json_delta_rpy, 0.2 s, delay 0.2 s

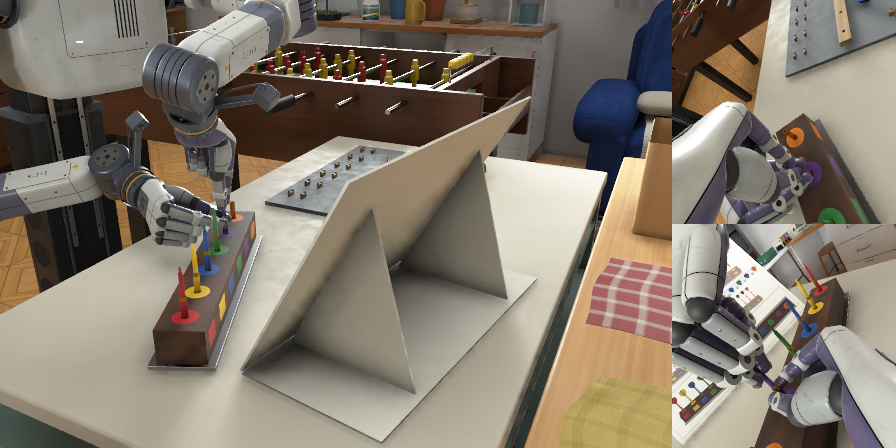R 452 -54 73, 77 58 -28, 60 -80 0, 0, tips 15 37 125, 16 56 126, 6 45 64, -10 41 58, -22 41 53. L 456 -51 110, 0 0 -100, 60 -80 0, 0, tips 15 -37 125, 17 -53 126, 6 -45 64, -10 -42 58, -22 -41 52. Base. Camera 1149 -628 448, -58 71 -40, 77 63 0

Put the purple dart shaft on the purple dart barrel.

{"left": {"grip": 0.02, "thumb": {"thumb_x": -0.5, "thumb_y": 5.0, "thumb_z": 0.0}, "index": {"index_x": -0.3, "index_y": -3.7, "index_z": 0.6}}}
